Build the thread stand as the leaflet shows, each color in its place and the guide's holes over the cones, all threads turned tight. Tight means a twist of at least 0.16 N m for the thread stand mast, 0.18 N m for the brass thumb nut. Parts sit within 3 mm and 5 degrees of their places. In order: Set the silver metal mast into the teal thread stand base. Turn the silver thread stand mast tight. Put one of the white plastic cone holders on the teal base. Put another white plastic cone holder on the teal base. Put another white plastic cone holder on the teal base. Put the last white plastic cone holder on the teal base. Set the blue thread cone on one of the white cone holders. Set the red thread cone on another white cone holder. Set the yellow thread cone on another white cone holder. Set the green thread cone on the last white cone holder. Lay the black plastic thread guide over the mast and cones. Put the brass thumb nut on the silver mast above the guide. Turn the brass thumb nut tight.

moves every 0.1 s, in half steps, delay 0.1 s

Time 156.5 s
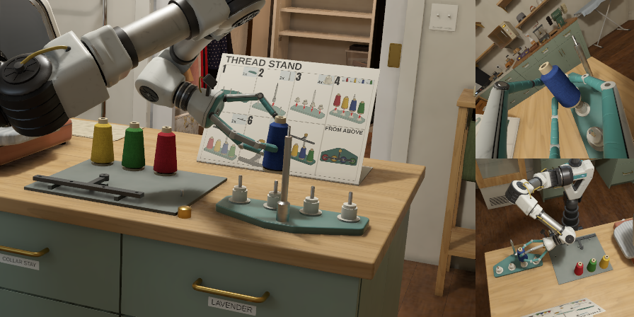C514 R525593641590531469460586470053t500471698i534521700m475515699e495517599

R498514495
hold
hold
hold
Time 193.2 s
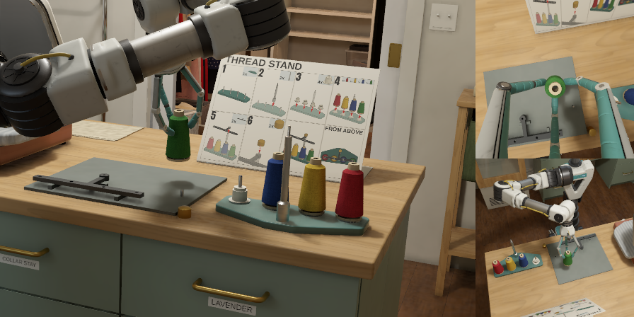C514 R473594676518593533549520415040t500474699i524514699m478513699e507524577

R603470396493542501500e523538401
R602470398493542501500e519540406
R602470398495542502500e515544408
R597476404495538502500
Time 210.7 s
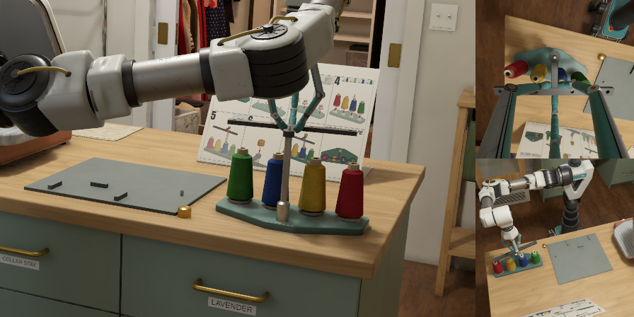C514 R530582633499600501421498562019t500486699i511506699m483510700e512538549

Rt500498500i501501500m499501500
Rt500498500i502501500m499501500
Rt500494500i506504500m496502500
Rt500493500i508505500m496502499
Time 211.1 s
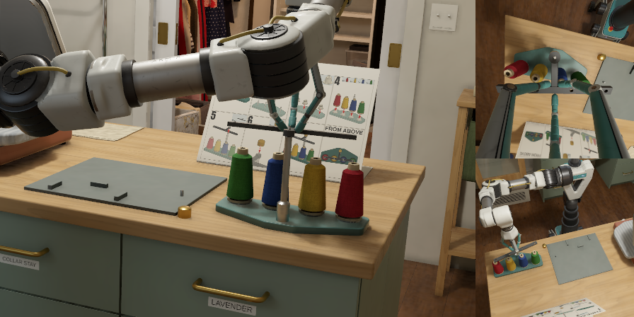C514 R530582633498600502421498561023t500483699i513507700m481511700e512538549

Rm499501499
R496494498m501499500
R496484498t500497500i503502500m499500500
R496468498
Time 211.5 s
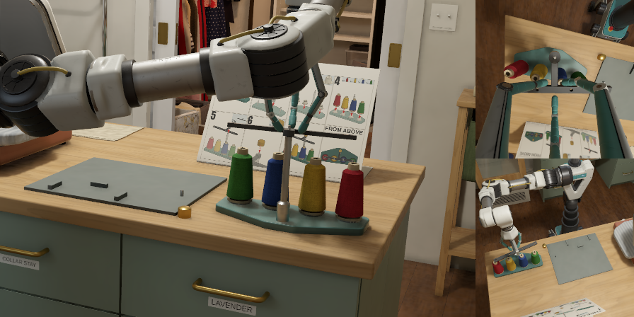C514 R530582633498600502421498562036t500476699i521512700m478513700e512538549

R494440499500498500500m499501500
R488416498500494500500
R473412495501482498500
R456426493501468498500
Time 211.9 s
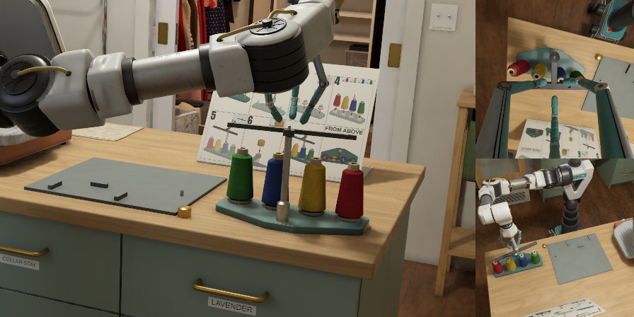C514 R530575633498600502421498561040t500474699i523513700m477513700e512536551

R442452489499458497500
R435474490498452499500
R433488489498450499500e499502488
R432494491500448500500e499502488
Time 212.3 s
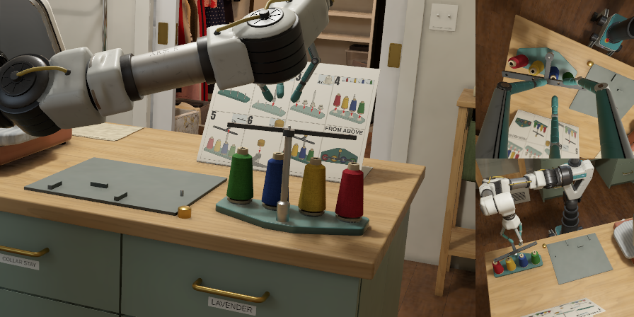C514 R523566632499600501411499545040t500474699i523513700m477513700e511533552

R433496489500448500500e500504487
R430498490500448500500e499502488
R430498490500448500500
R430498490500448500500
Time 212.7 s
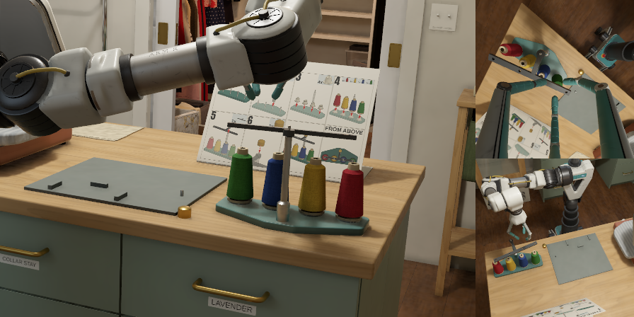C514 R513565630499600501402499518040t500474699i523513700m477513700e511532550

R431496488500448500500
R433496489500450500500
R433498489498450499500
R432498491498450499500
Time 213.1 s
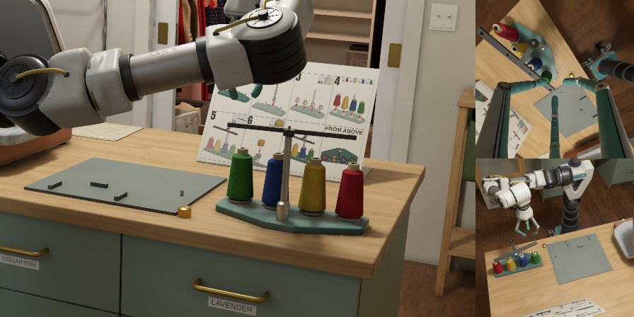C514 R503565629499600501400499491040t500474699i523513700m477513700e511532549

R430498490500448500500
R430498490500448500500
R431498488500448500500
R433500489500450500500
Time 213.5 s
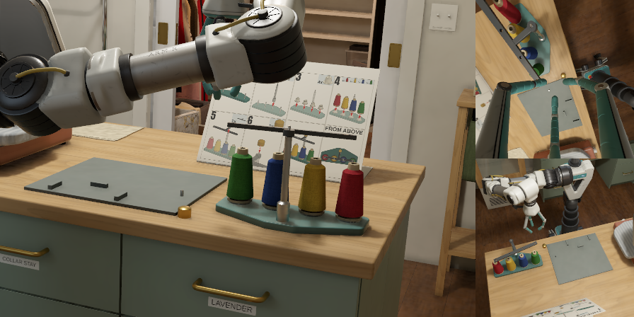C514 R493565628500600500407500464040t500474699i523513700m477513700e511532550

R432514491500450500500e500500496
R437534491500454500500
R452570492500464500500
R469604495500476500500
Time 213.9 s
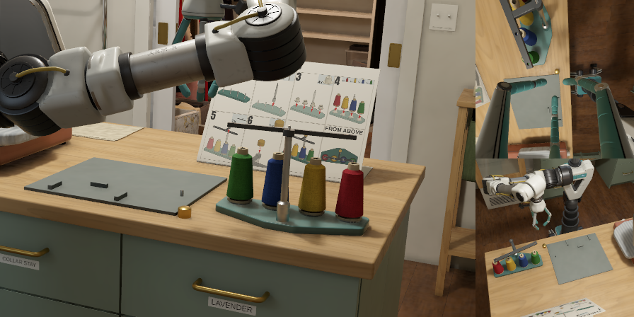C514 R483567627500600500420501441040t500474699i523513700m477513700e511531551

R484630496
R492642498
R495646497
R496646498
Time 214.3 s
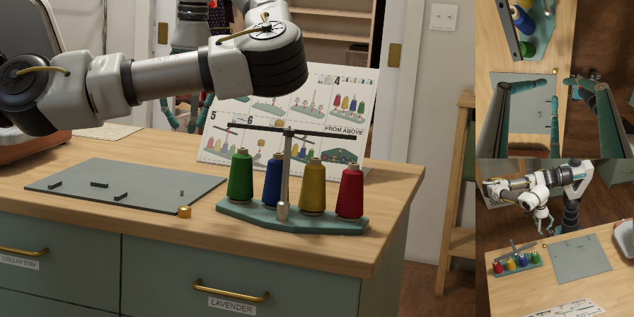C514 R479585626500600500426500433040t500474699i523513700m477513700e512539549

R496638498
R496624498
R496598498
R496568498
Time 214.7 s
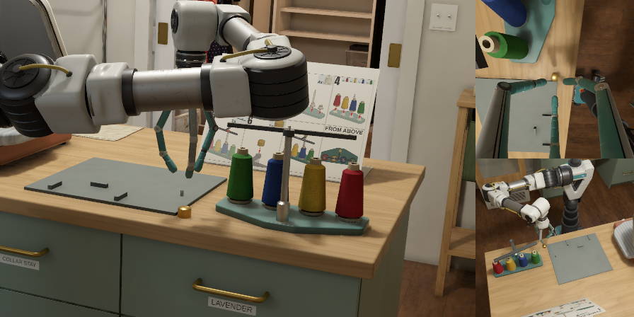C514 R479607626500600500426500432040t500474699i523513700m477513700e513547546

R496538498
R496518498500500500500
hold
hold
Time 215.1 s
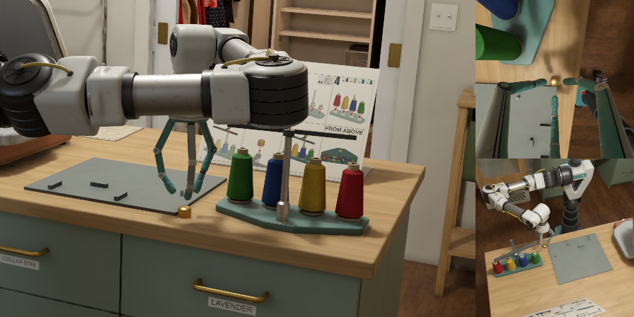C514 R479616626500600500426500432040t500474699i523513700m477513700e514550545

hold
hold
R498504499
R498512499
R498530499
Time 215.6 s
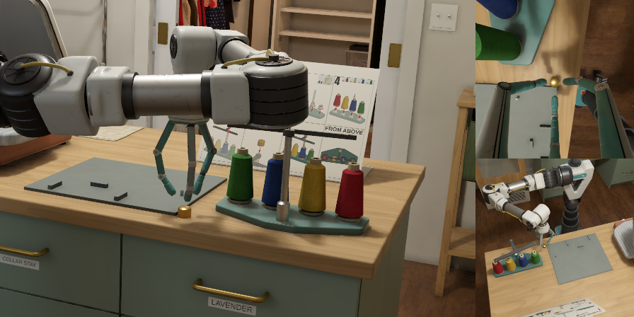C514 R479617626500600500426500432040t500474699i523513700m477513700e514550545

R496542498t500502501i497498500m503498500
R496542498t500502500i496498499m503498499
R496534498t500507498i489494497m510494497
Rt500503499i497498499m503498499
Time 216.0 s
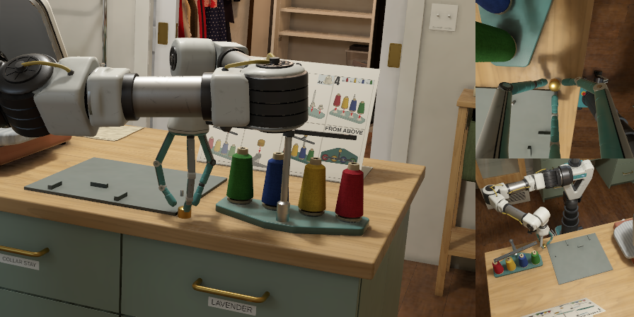C514 R479623626500600500426500432034t500476699i520511699m480512699e514551545

Rt500507499i493496498m507496498
R498502499t500498502i505503502m495503502
hold
Rt500496501i506503502m494503502
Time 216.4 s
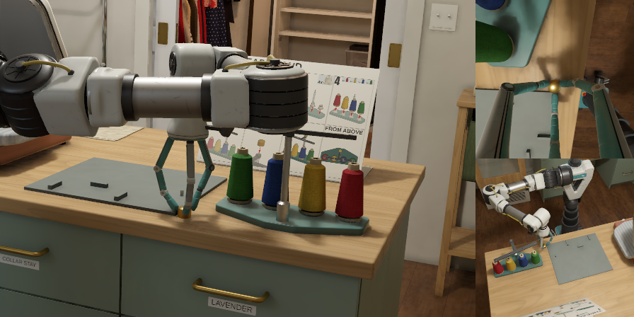C514 R479625626500600500426500432028t500479699i517510699m482510699e514552545

Ri502501501m499501501
Rt500504500i497498500m502499501
Rt500506499i495497499m504498500
Rt500506500i494497500m505497500
Rt500501500i495497500m505497500
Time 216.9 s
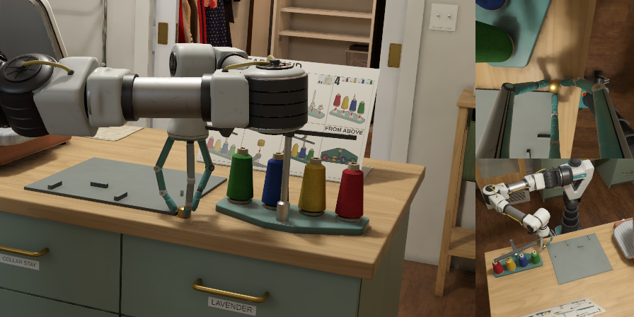C514 R479625626500600500426500432028t500481700i518510700m482511700e514552545

Rt500501500i499499500m501499500
Rt500505498i494496497m506496497
Rt500510496i489494495m512494495
Rt500511496i486492494m514492494
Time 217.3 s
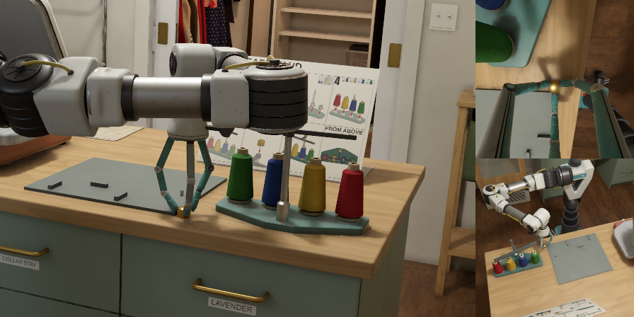C514 R479625626500600500426500432023t500483699i516509699m484509699e514552545

Rm514492495
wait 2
R498486499
R499472497500498500500
R504448488500490500500
R512430477500482500500
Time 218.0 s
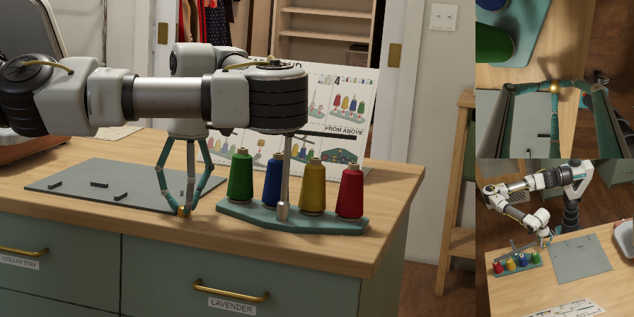C514 R479624626500600500426500432022t500483699i515508699m484509699e514552544

R521426461500470500500
R531430451500460500500
R536438442500452500500
R537442438500450500500
